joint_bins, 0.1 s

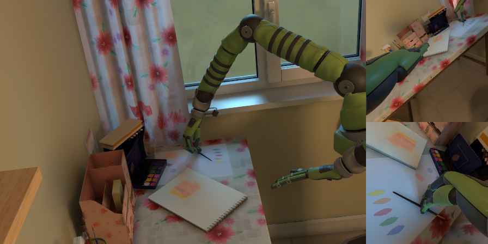R joints 80 42 3 86 -129 -31 65, 276 -822 17, -10 1 -100, 98 -16 -10, 0, tips 15 31 146, 23 45 144, 6 46 144. L joints -3 66 41 131 -153 45 102, 385 -188 119, 10 -19 -98, -47 86 -21, 31, tips 63 -122 85, 27 -162 112, 4 -174 118. Torso joints 508. Camera 1421 435 1125, -57 -66 -49, -70 70 -14

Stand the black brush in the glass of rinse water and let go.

131 126 130 133 125 124 118 0 128 128 128 128 128 128 128 128 128 128 128 128 128 128 128 128 68 128 128 128 128 128 128 128 128 128 128
